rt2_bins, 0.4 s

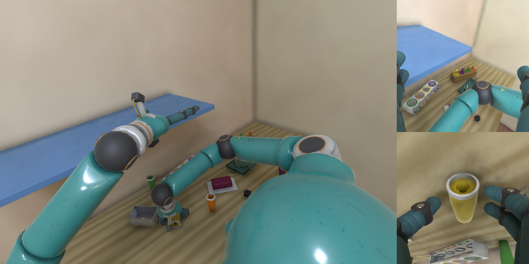R 502 -43 43, 26 -28 -92, 67 74 -3, 51, tips 0 -35 145, 12 33 147, -12 33 147. L 394 -38 536, 43 -89 -11, -88 -45 14, 126, tips 0 75 145, 12 -74 147, -12 -74 147. Base. Camera -47 300 745, 63 -63 -45, -74 -66 -12

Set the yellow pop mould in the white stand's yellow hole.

0 129 126 116 128 128 128 182 128 133 128 128 123 128 128 123 128 128 128 128 128 128 128 0 128 128 128 128 128 128 128 128 128 128 128 128
